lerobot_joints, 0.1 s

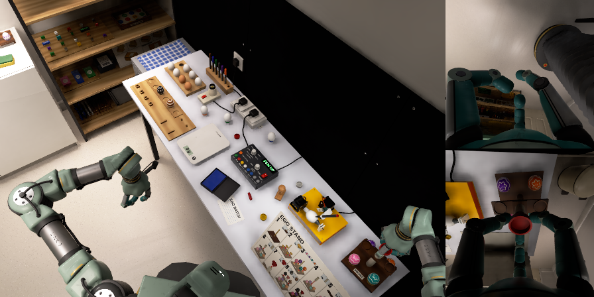R joints 100 78 -108 84 -117 98 -39, 423 -573 188, 0 0 -100, -97 -26 0, 36, tips 0 -25 146, 23 13 146, -22 13 146. L joints 103 61 -97 119 -118 110 -68, 419 300 267, 0 0 -100, -1 -100 0, 10, tips 0 0 147, 16 -10 109, -17 -10 108. Torso joints 391. Base. Camera -86 -94 1362, 57 11 -81, 18 -98 0
{"right_j1.pos": 99.7, "right_j2.pos": 78.4, "right_j3.pos": -107.8, "right_j4.pos": 84.3, "right_j5.pos": -117.0, "right_j6.pos": 98.1, "right_j7.pos": -39.5, "right_grip.pos": 25, "right_thumb_x.pos": 0.0, "right_thumb_y.pos": -24.8, "right_thumb_z.pos": 146.5, "right_index_x.pos": 23.2, "right_index_y.pos": 13.4, "right_index_z.pos": 146.1, "right_middle_x.pos": -22.2, "right_middle_y.pos": 13.3, "right_middle_z.pos": 146.0, "left_j1.pos": 102.6, "left_j2.pos": 60.6, "left_j3.pos": -96.7, "left_j4.pos": 118.7, "left_j5.pos": -118.3, "left_j6.pos": 110.3, "left_j7.pos": -68.3, "left_grip.pos": 7, "left_thumb_x.pos": 0.0, "left_thumb_y.pos": 0.3, "left_thumb_z.pos": 147.1, "left_index_x.pos": 16.3, "left_index_y.pos": -9.9, "left_index_z.pos": 108.5, "left_middle_x.pos": -16.5, "left_middle_y.pos": -9.7, "left_middle_z.pos": 108.3, "t1.pos": 391.2, "forward.pos": 0.0, "left.pos": 0.0, "turn_left.pos": 0.0}

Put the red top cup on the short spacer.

{"right_j1.pos": 99.0, "right_j2.pos": 78.6, "right_j3.pos": -107.7, "right_j4.pos": 84.2, "right_j5.pos": -116.2, "right_j6.pos": 97.0, "right_j7.pos": -39.4, "right_grip.pos": 14, "right_thumb_x.pos": 1.0, "right_thumb_y.pos": -15.2, "right_thumb_z.pos": 142.8, "right_index_x.pos": 12.9, "right_index_y.pos": 4.4, "right_index_z.pos": 141.1, "right_middle_x.pos": -15.7, "right_middle_y.pos": 9.7, "right_middle_z.pos": 143.4, "left_j1.pos": 102.6, "left_j2.pos": 60.6, "left_j3.pos": -96.7, "left_j4.pos": 118.7, "left_j5.pos": -118.3, "left_j6.pos": 110.3, "left_j7.pos": -68.3, "left_grip.pos": 7, "left_thumb_x.pos": 0.0, "left_thumb_y.pos": 0.1, "left_thumb_z.pos": 146.7, "left_index_x.pos": 16.4, "left_index_y.pos": -10.0, "left_index_z.pos": 108.4, "left_middle_x.pos": -16.6, "left_middle_y.pos": -9.8, "left_middle_z.pos": 108.2, "t1.pos": 391.2, "forward.pos": 0.1, "left.pos": 0.0, "turn_left.pos": 0.0}
